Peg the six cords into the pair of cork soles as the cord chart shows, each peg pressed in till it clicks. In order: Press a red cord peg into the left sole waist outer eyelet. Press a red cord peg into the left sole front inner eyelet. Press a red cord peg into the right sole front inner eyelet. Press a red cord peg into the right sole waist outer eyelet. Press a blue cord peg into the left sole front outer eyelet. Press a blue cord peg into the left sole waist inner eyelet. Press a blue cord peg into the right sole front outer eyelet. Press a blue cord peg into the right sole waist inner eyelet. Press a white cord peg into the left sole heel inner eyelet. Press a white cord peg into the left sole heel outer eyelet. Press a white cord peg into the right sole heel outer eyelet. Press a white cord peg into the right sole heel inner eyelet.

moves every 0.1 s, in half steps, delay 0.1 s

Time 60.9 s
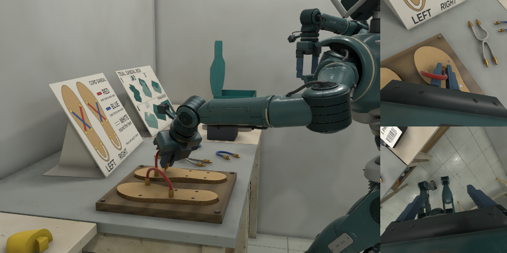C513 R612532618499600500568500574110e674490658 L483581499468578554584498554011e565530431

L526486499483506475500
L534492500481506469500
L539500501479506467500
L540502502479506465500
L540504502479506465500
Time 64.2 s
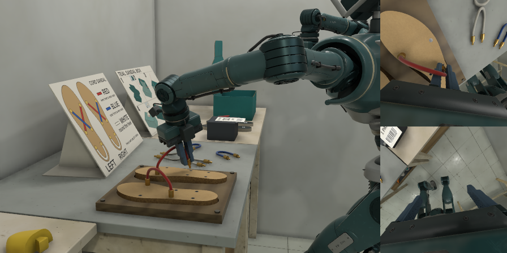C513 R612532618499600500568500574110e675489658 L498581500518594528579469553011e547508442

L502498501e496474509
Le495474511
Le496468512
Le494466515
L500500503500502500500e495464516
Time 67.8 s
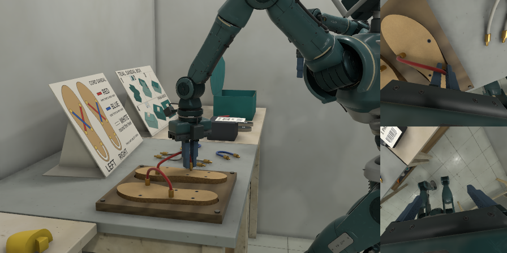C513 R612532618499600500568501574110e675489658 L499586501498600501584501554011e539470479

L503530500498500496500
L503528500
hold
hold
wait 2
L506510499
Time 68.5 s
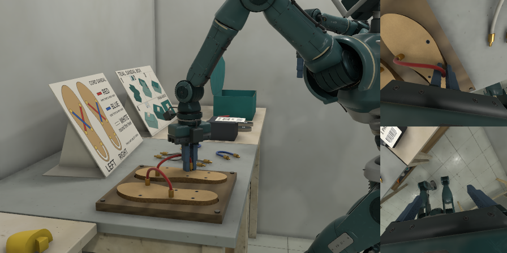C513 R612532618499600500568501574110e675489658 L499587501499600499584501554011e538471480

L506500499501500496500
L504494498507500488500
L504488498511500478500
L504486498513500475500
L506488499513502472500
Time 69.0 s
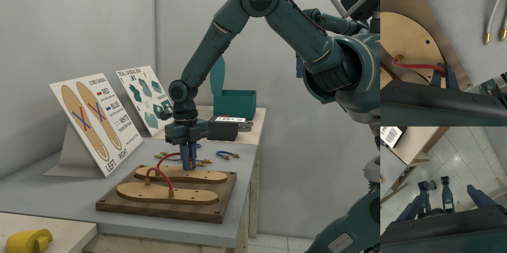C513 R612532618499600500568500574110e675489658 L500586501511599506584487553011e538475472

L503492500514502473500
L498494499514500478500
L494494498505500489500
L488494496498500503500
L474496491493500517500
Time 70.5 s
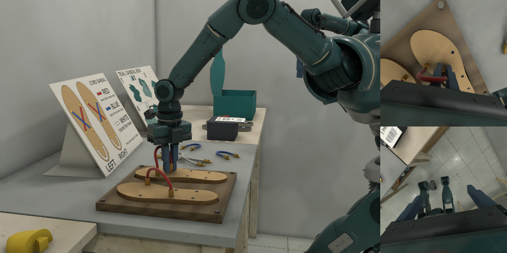C513 R612532618499600500568501574110e675489658 L486586496498600502585501553011e536478474

hold
hold
L501498498
L502496497
L502494497
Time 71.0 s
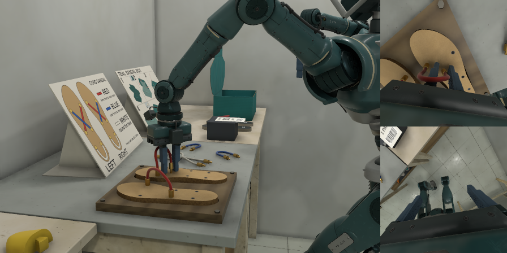C513 R612532618499600500568500574110e675489658 L486586495498600502585500553023e536478473

L505488494
L507484490503500500500
L508480486509500504500
L508478486516500509500
L509478484524500515500
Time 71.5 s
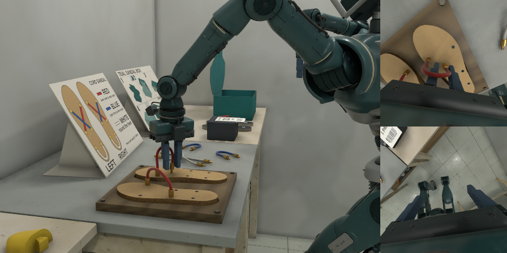C513 R612532618499600500568500574110e675489658 L488582493495600508585500553023e541475467

L508478486531500518500
L508482489533500519500
L506486492531500518500
L504490495522500514500
L502494497516500509500
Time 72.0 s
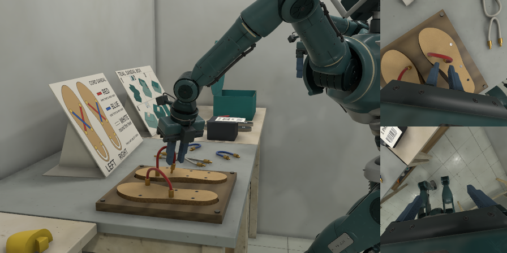C513 R612532618499600500568501574110e675490658 L490578490479592533585500553023e555479449

L501498498
hold
hold
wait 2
L501506498503500502500
L503512500508498506500
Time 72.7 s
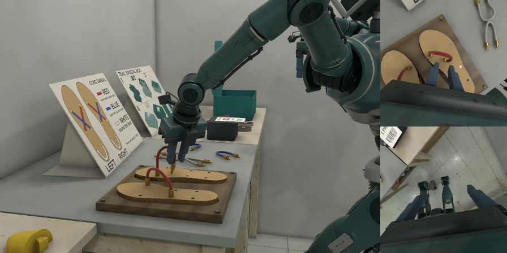C513 R612532618499600500568500574110e675489658 L490577490478591536585500553023e556480447

L502518507511498508500
L498520513515500511500
L493518520511500508500
L488512523506500505500
L489506519
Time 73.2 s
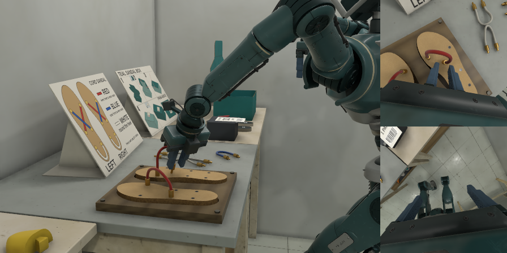C513 R612532618499600500568500574110e675489658 L489582493471585544585501553023e556486443

L492502511
L495500506
hold
hold
L500500500500500500477
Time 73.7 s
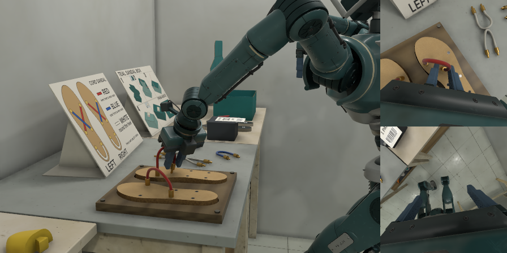C513 R612532618499600500568500574110e675489658 L488582495471585545585501553023e555487444

hold
hold
hold
hold
hold
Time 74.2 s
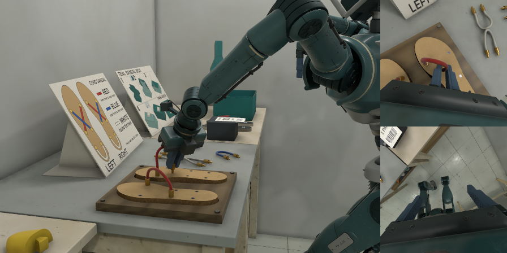C513 R612532618499600500568500574110e675489658 L488582495471585545585501553011e555487444

L503492500501500496500
L507482500501500488500
L523482509502502477500
L543492516501504468500
L547500517502502464500e489504505
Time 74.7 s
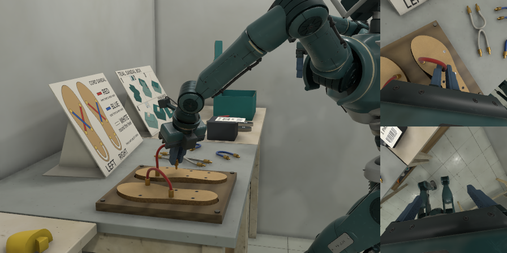C513 R612532618499600500568500574110e675489658 L492580497484587546584488552011e555485445

L541504515502502464500
L526506512502500474500
L515506506502500484500
L508502503501500491500
hold
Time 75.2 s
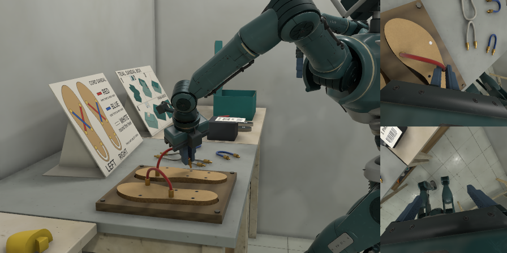C513 R612532618499600500568500574110e675489658 L499581499503588548580469552011e552488446

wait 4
L497502500
L497506500
L500510500500498503500
L500512500498498506500
L502510501495500511500
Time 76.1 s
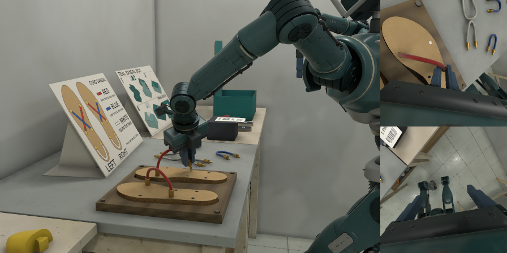C513 R612532618499600500568500574110e675489658 L499582499502588548580470552011e551488446

L503508502490500520500
L506506502487500528500
L506508502486500532500
L506510502486502529500
L504508501490502517500
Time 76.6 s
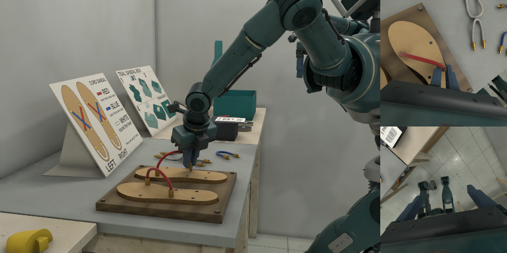C513 R612532618499600500568500574110e675489658 L499583500481590539584494554011e553478451

hold
L503504500500500500500
hold
hold
L502510501
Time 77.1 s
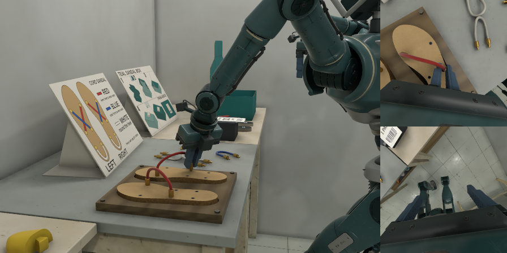C513 R612532618499600500568500574110e675489658 L500584500476590536584501554011e553476452

L503518500500500497500
L503524500498500496500
L501528498
L501530498496500495500
L503532500
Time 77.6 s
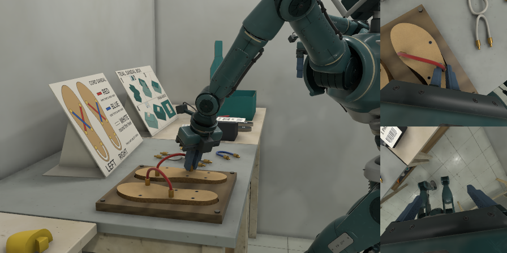C513 R612532618499600500568501574110e675489658 L500586500476590536584501554011e551477453

hold
L503526500498500496500
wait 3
L501520498
L501512498
L501506498
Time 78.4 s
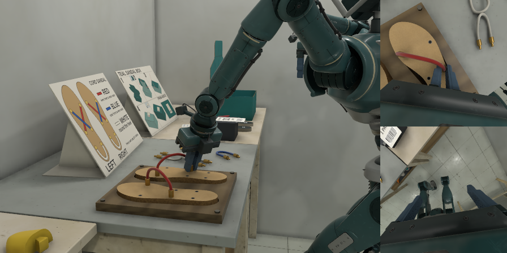C513 R612532618499600500568501574110e675489658 L500586500477591535584501554011e550477454

L503502500498500496510
L503500500498500496507
L501500498498500499500
hold
hold
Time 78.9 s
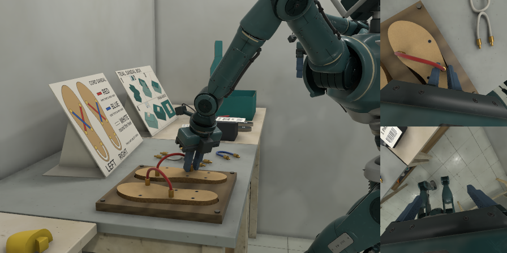C513 R612532618499600500568500574110e675489658 L500586500478592534584500554018e550476455

hold
R502502501500500500460
R508504506500500500460
R519506514500500500460
R537510527500504500460
R553516539498510499460 L501500498
R567520547497526498460 L507492490
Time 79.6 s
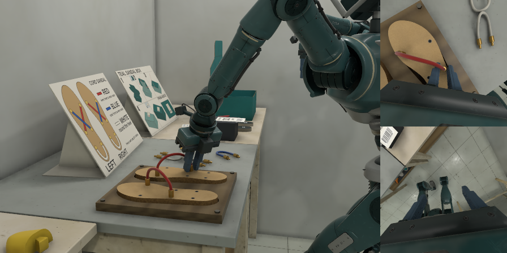C513 R617534622499600500569501572078e684494659 L500586500478592534584500554018e550476454

R574522551496542495460 L514480478
R575522553494554495464 L525458459
R575522553492562494500 L533434448500502500500e588472461
R575522553492564494500 L529406457498508499500e598468465
R574522554492566497500 L523390479495520496500e586468481
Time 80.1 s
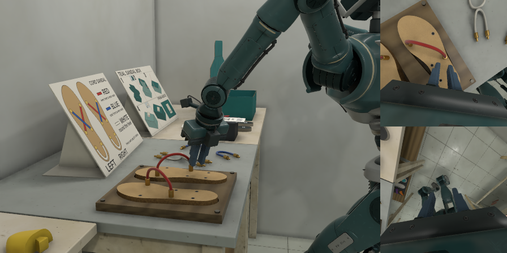C513 R636539636502600493593501536033e708507654 L506575491479592534585500553018e568471447

R574522554491564499500 L521398525489532495500e548470505
R574522554491566499500 L529416568488544493500e514490505
R574522554491564499500 L537446599485548494500e476512499
R574522554493564500500 L538470614485550497500e448512514
R574522554493564502500 L540484618486550499500e430500538
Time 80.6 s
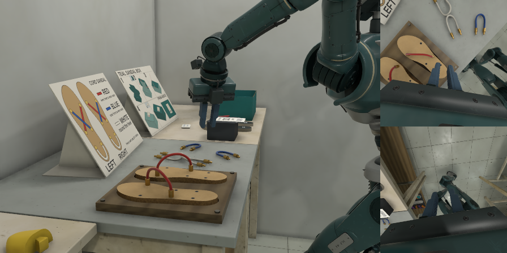C513 R656545650496599485597500477028e727521641 L513554505494595529598500521018e569468449

R574522554492564504500 L541490619486550499500e425490559
R574522551492564504500e545520441 L541490619486550499500
R574522552494564505500e539502444 L542492622487550501500
R574522554494564505500e537486443 L541490624488550503500e431490601
R574522554495564506500e533476445 L541490624486550505500e430504602
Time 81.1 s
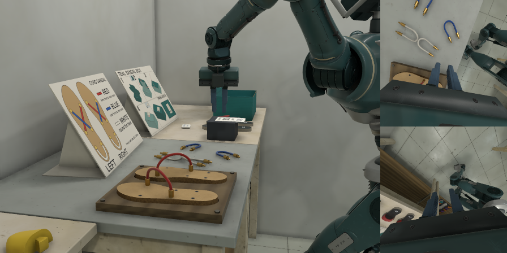C513 R676551665482597484568500426028e739525626 L524550537504599516597500476018e550465470

R571520552498564506500e527476450 L541492620488550506500e432518604
R569518551498564506500 L538492617489550505500e438524608
R560518544499562509500 L534492602491548506500e454524600
R548516535499558509500 L529494583492544507500e467522585
R532508524501544506500 L519496556495534506500e481516560
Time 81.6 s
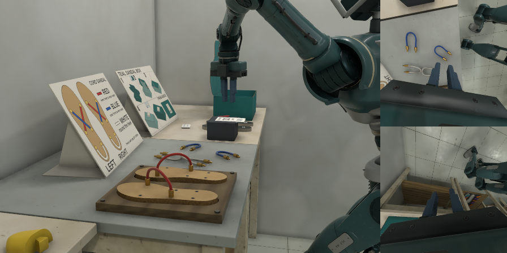C513 R693556678468595495516500401028e745523615 L533548566502600502577500437018e536470496

R518506513500528503500 L511498533498522503500e490510537
R508504506502514501500 L505500516499512502500e494506518
R503500502
R500498500500500500500
hold
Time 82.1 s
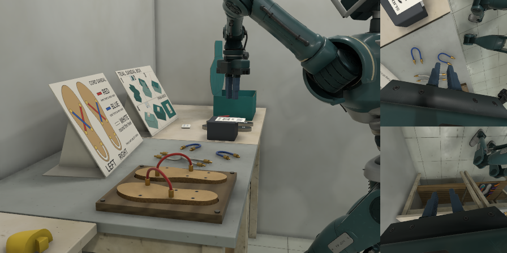C513 R697557681466594501498500400028e746523613 L535547573500600500567500426018e534471501

hold
B500502503
B501505508
B502509514
R498500499 B502512520
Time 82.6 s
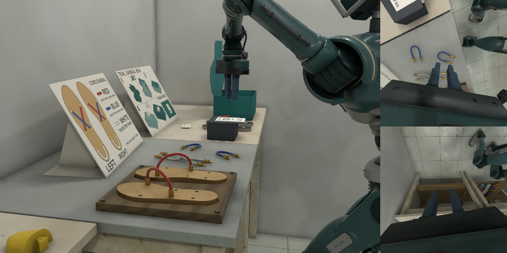C513 R692557681466594500500500400028e742523614 L533547569500600500569500428018e533471497

B503516526
L500500500 B503519531
B504523536
B504526541
B504528546
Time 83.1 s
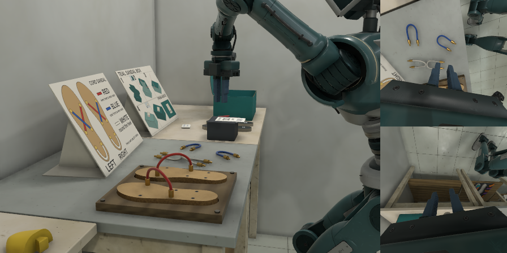C513 R666557679466594496512500401028e724523619 L521547549500600500577500436018e530471478

B504530549
B505533552
B505535556
B505537559
B505538562
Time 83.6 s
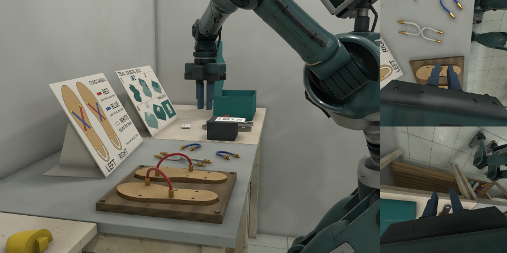C513 R624557668468594489531500405028e693523621 L508547513500600500588500453018e531471445

B505539563
B505540564
B505541565
B506541565
B505540564
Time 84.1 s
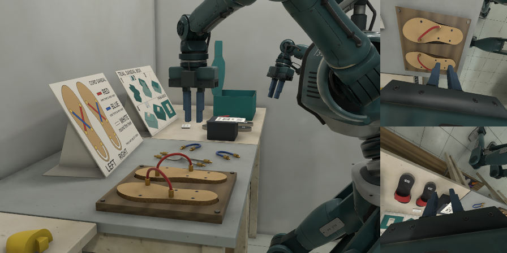C513 R578557645471594482553500415028e656523615 L502547467500600500597500475018e540471406

B505539563
B505538562
B505537560
B505536558
B505534554
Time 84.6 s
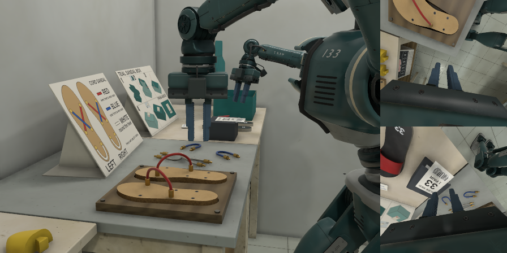C513 R541557614476594476570500429028e623523602 L506547423500600500600500497018e557471372

B505532551
B504529548
B504526543
B504524538
B503521533
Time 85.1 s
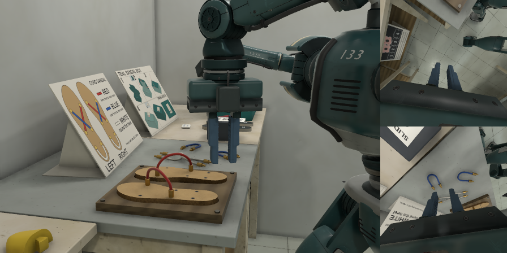C513 R518557586480594472581500442028e601523588 L515547391500600500599500514018e574471350

B503517528
B502514522
B502510516
B501507511
B501503506
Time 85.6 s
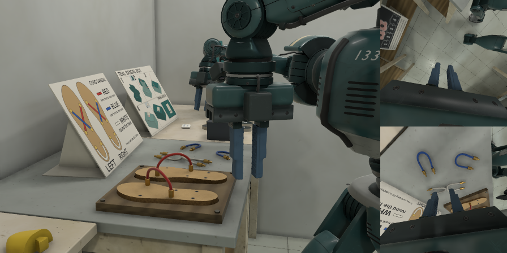C513 R509557571482594471585500448028e592523580 L521547377500600500598500522018e583471341

hold
hold
hold
hold
R493502509
R482504520
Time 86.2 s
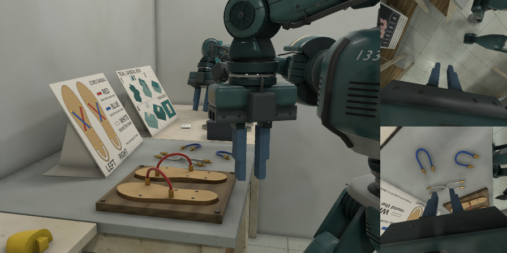C513 R508557571482594471586500448028e591523580 L522547377500600500598500522018e583471341

R466510538
R452520553
R449542557500498500500
R454566549
R472584531e474506499
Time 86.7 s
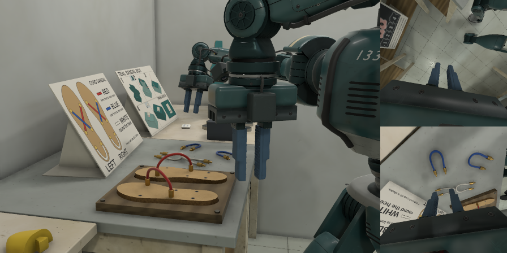C513 R498564583483594470586500449028e579521581 L521547377500600500598500522018e583471341

R491592513e486510500
R500584502
R502570500
R500546500
R500528500
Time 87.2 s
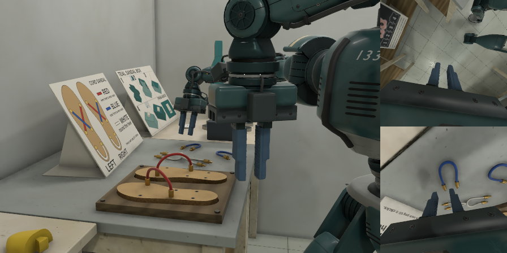C513 R495585585483594471586500449028e576522581 L522547377500600500598500522018e583471341

R500512500
hold
hold
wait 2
R497506492500498500500
R494514485
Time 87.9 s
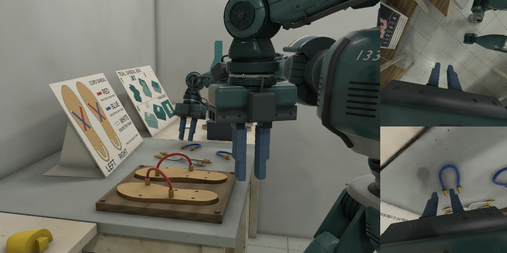C513 R495587585483594471586500449028e576522581 L522547377500600500598500522018e583471341

R488524481500498500500
R488530479500498500500
R492526485500498500500
R497518492
R498508498
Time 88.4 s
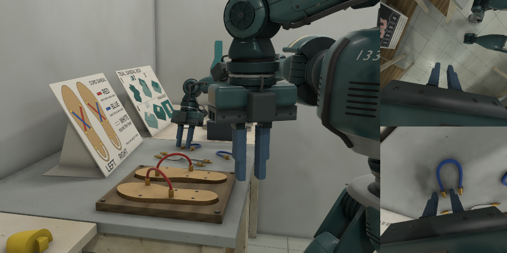C513 R493593581483594471587500451028e573522581 L521547377500600500598500522018e583471341

hold
hold
R500504498500500500472
hold
hold
R500504500
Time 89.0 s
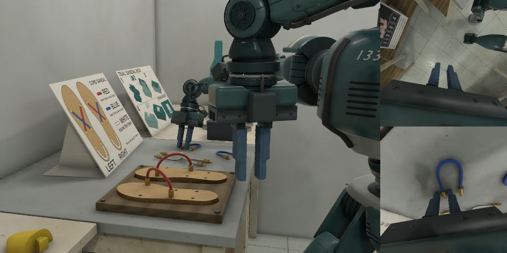C513 R493593580483594471587501451012e573522581 L522547377500600500598500522018e583471341

hold
hold
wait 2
R500490500
R500472500
R498440498500496500500e508502501
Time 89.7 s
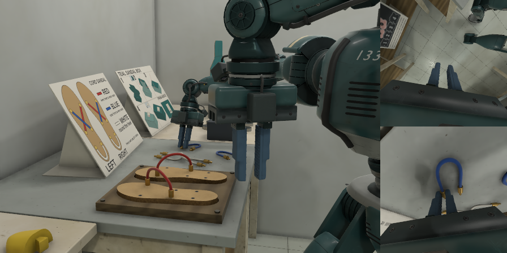C513 R493591580483594471587500451011e574522581 L521547377500600500598500522018e583471341

R499412494500492500500e506506501
R497392490500488500500
R496388483498482500500
R490402463498476498500
R486430446500472498500
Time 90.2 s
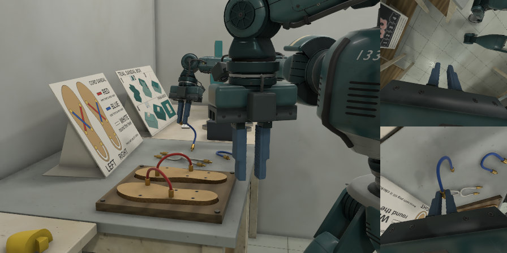C513 R492565576487594468593500463011e573521581 L522547377500600500598500522018e583471341

R486500448500472500500
R488566466498472500500
R489596495498472500500
R488592519500474500500
R489578529500478500500
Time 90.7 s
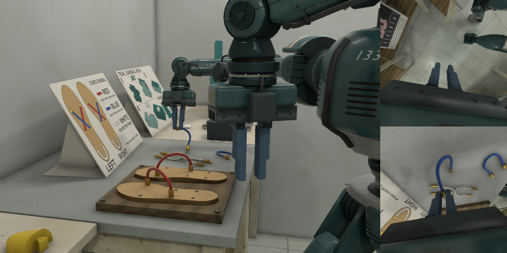C513 R488578570496594466599500487011e565520580 L521547377500600500598500522018e583471341

R491564527500484500500
R493552523502490502500
R496540520
R496526514500500500500
R497514506
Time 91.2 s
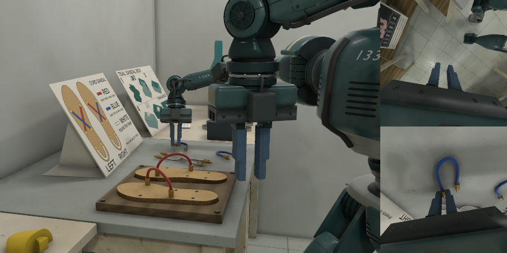C513 R487591576498594466600500496011e558520578 L522547377500600500598500522018e583471341

R500508502
R500502502
hold
hold
hold
R500506498
